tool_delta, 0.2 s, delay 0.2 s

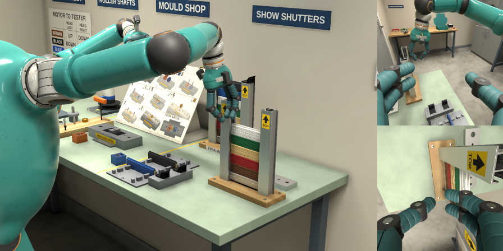R 103 415 1447, 22 97 8, 75 -22 63, 12, tips 0 -15 145, 12 14 147, -12 15 147. L -130 276 1697, 39 21 -90, -92 6 -38, 70, tips 0 44 146, 12 -43 147, -12 -43 147. Base. Camera 652, 0 29 96, 100 0 0

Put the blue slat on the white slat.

R584451521499498502502t500499500i500500500m500501500 L499499500500500500501t500501500i500499500m500499500 B500500500
